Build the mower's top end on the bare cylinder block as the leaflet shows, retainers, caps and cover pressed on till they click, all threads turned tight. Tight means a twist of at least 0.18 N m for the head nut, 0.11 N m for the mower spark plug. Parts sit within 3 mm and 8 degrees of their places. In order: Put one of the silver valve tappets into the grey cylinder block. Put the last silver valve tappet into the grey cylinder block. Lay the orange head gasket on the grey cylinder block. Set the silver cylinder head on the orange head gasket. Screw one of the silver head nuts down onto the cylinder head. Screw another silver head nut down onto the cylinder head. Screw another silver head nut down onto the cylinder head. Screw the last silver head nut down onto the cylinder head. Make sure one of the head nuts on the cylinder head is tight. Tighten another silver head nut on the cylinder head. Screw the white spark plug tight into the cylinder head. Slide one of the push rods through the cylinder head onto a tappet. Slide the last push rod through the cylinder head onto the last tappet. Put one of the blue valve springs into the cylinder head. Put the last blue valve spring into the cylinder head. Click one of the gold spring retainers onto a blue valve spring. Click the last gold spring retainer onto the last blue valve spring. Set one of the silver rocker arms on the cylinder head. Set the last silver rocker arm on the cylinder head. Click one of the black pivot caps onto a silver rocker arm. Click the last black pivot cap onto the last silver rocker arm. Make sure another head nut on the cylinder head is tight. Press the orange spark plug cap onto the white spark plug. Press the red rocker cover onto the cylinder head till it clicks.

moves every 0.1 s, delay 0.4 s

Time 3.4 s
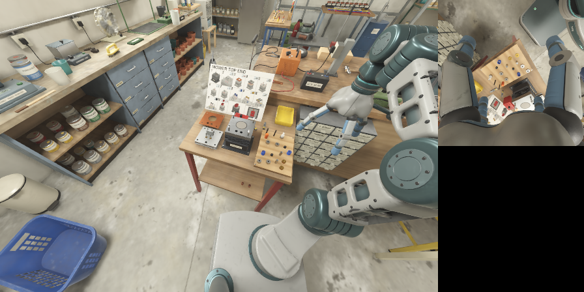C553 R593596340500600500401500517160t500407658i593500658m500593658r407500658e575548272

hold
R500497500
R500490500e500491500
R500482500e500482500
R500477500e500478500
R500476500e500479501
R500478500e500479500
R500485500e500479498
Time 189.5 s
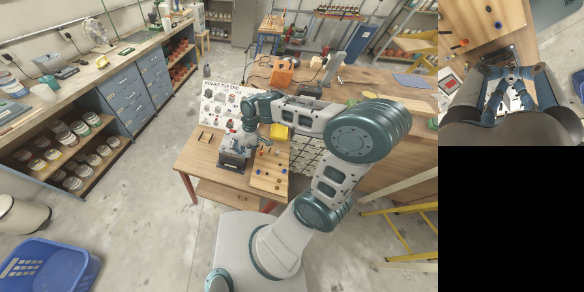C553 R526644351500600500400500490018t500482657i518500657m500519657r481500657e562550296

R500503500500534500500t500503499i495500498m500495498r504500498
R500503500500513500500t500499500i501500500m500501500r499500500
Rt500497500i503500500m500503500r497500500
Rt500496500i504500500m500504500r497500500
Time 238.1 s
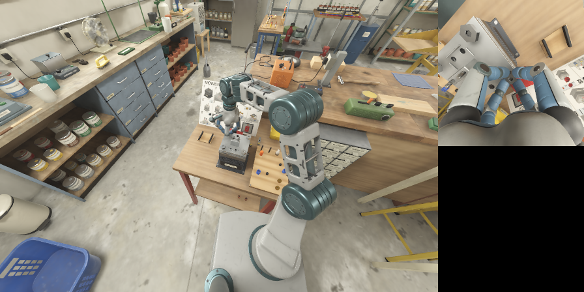C553 R507644383500600500518500598017t500483656i517500657m500518657r482500657e543562323

R502498500500509500500t500535475i456499458m499451454
R503498499500509500500i458499460m499451454
R504498498500511500500i459499461m499452455r553499453
R504499498500516501500t499533476i460499462m498452455r553499453e504501500
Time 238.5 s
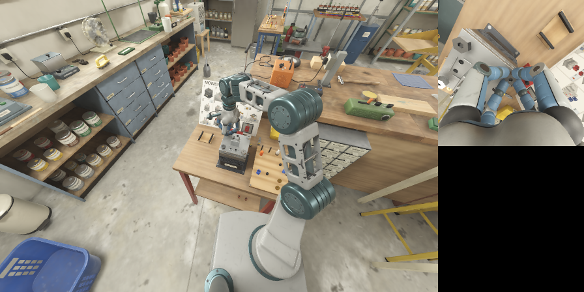C553 R507644383500600500537500593017t500482656i515500656m500518657r481500657e543562323

R504499498500520501500t499533476i460499463m498452455r553499452e504501500
R504499497499522500500t499533476i462499466m498453455r554499451e503501499
R505502495499519499500t500533475i466500467m500456458
R503505495499514499500t500530477i464500465m500458460
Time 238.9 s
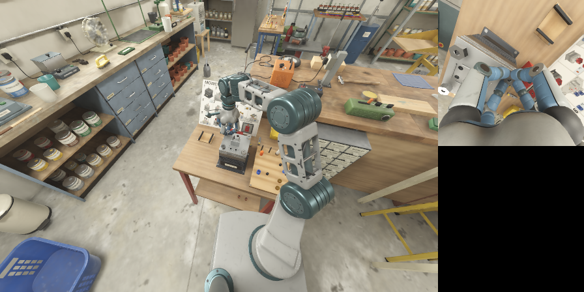C553 R507644384501600500549499587014t500484656i512500654m500517656r478500658e543561323

R502506496499510500500t500530477r548500457
R502506496498508500500
R502506496499508500500
R501506496499508500500
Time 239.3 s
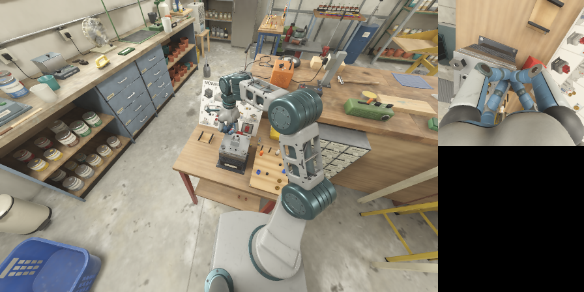C553 R507643384500600501570499571006t500487654i509500652m500512654r482500656e543562323

R501506496499508500500
R500506497498507500500i461500462m500459461
R500506497499507500500
R500506497499508500500
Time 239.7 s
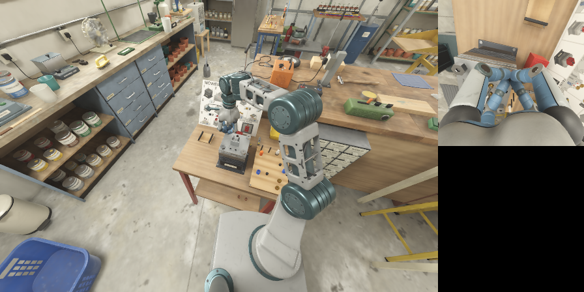C553 R507643384500600501578499562005t500487654i510500653m500511654r483500655e543562323

R500506497499508500500
R500506497499508500500
R500506497499508500500
R500500500500498500500
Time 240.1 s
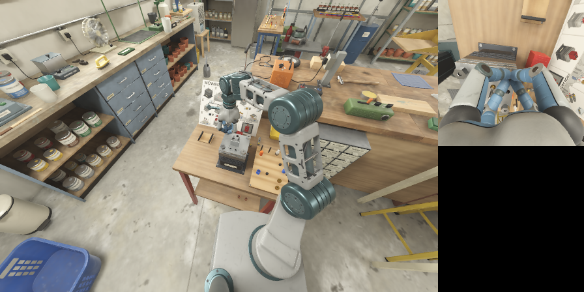C553 R507642384500600501584500554005t500487654i511500653m500511653r484500655e543561323

hold
hold
hold
hold
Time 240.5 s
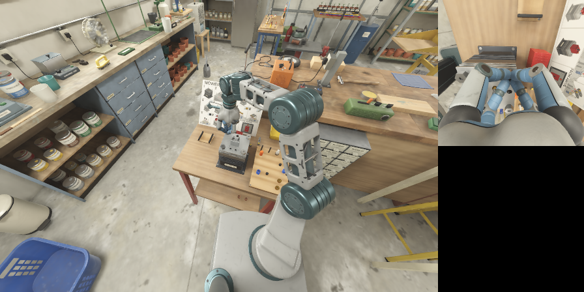C553 R507642384500600501589500546005t500487654i511500653m500511653r484500655e543561323

Rt500527480i462500465m500462465r544500462
Rt500514490i478500483m500477483r528500480
Rt500496500i502500499m500502499r503500497
Rt500488504i514500504m500514504r491500502
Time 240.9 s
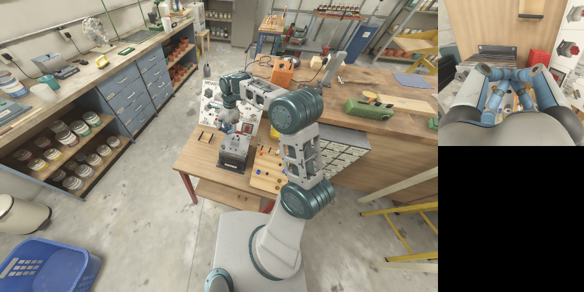C553 R508642384500600501587499549005t500487654i511500654m500511653r484500655e543561323

Rt500486505i516500505m500516505r489500503
Rt500488504i513500504m500512504
Rt500497501i505500502r492500503
R500500500i501500500m500501500r498500500
Rr501500500
hold
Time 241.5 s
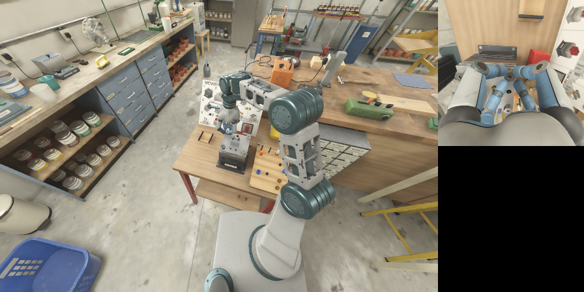C553 R507642384500600501587499549028t500476658i523500657m500523657r477500657e543561323

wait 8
R501491500500499500500
R503482499500496500500
R515478494500484500500
R528480490499471500500
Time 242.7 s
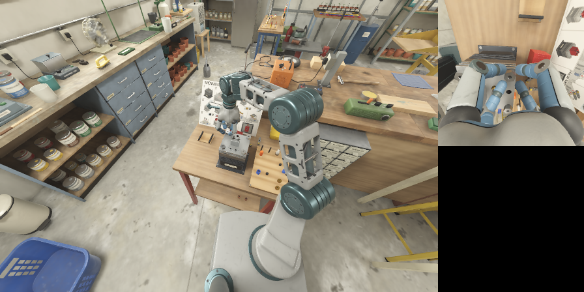C553 R507642384500600501587499549032t500475658i525500657m500525657r475500658e543561323

R539486487499461500500
R543495485499457499500
R541502485500460499500
R536507487499465500500
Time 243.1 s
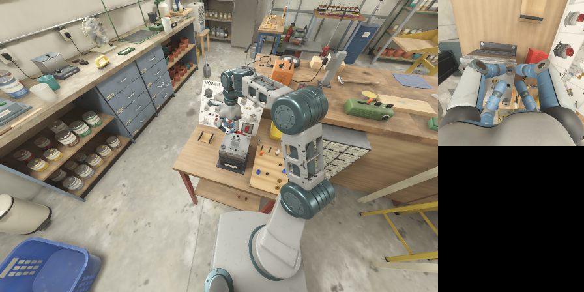C553 R510636383500600501581499558032t500475658i525500657m500525657r475500658e546559320

R526511491499474500500
R515513495499483500500
R506515498500492499500
R501515500
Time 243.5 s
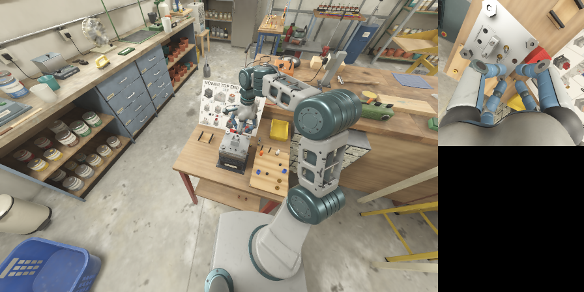C553 R527633377500600501535499593032t500475658i525500657m500525657r475500658e556555312

R500513500500500500500
R500511500
R501508500
R500505500t500506500i495500500m500495500r506500500
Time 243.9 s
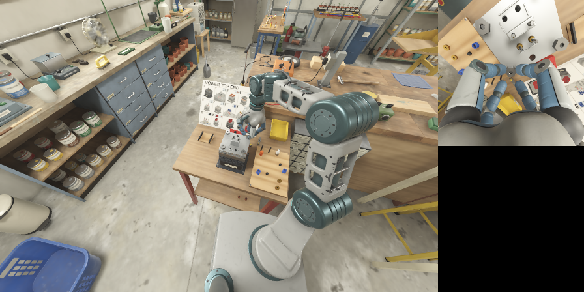C553 R535639375500600500508500600032t500475658i525500657m500525657r475500658e560555310

hold
Rt500506499r506500499
R500500500t500506499i495500500m500495500r506500499
Rt500501499i499500500m500495500r501500499
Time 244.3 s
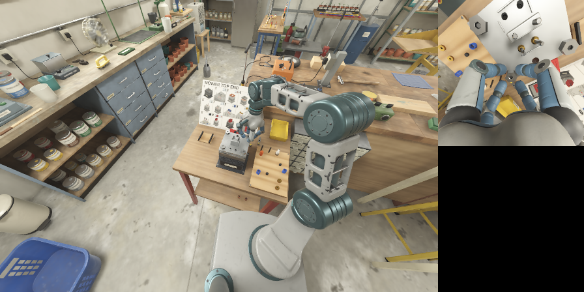C553 R535644375500600500508500600032t500475658i525500657m500525657r475500658e560556311

Rt500501499i498500499m500499499r503500499
Rt500515492i477500487m500478487r524500487
Rt500529482i459500470m500461470r542500469
Rt500536473i450500455m500451455r551500453
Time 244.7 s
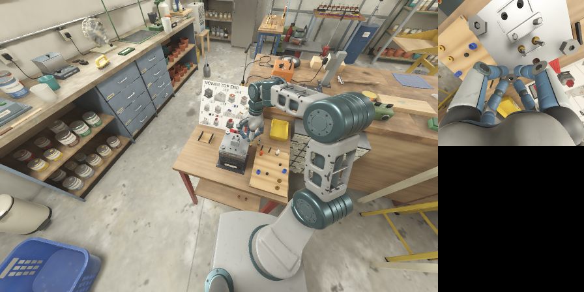C553 R535644374500600500508500600021t500481658i521500658m500520658r479500658e560556311

hold
Rt500534474i452500456r549500454
Rt500534475
hold
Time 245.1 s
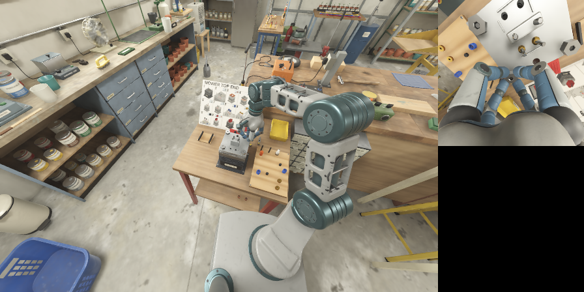C553 R535644374500600500508500600016t500483656i519500657m500518656r482500657e560556311

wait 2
R500499500500502500500
R500499500500509500500
R500499501500516500500
R500499501500520500500
R500499501500521500500
R500499501500521500500e501503501
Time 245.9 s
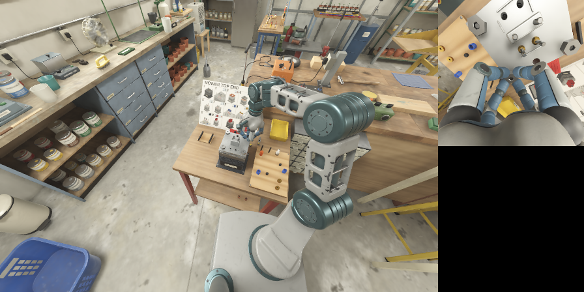C553 R535645374500600500510500599015t500483656i518500657m500518656r482500657e560556311

R500499501500521500500
R500499501500522500500
R500499501500521500500
R500499501500516500500
